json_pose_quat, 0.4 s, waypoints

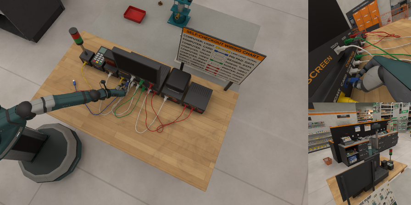R 600 691 894, -2 89 -45, 98 -7 -19, 2, tips 13 34 125, 16 59 126, 6 45 62. Base. Camera 1019 259 2088, -15 31 -94, 91 42 0
{"arm": {"position": [0.600, 0.691, 0.894], "rotation": [0.414, -0.655, -0.542, -0.324], "gripper": 0.002, "thumb": [0.013, 0.034, 0.125], "index": [0.016, 0.059, 0.126], "middle": [0.006, 0.045, 0.062]}, "base": [0.000, 0.000, 0.000]}

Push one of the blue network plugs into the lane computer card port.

{"arm": {"position": [0.597, 0.694, 0.894], "rotation": [0.415, -0.651, -0.546, -0.326], "gripper": 0.000, "thumb": [0.017, 0.059, 0.116], "index": [0.020, 0.035, 0.116]}}
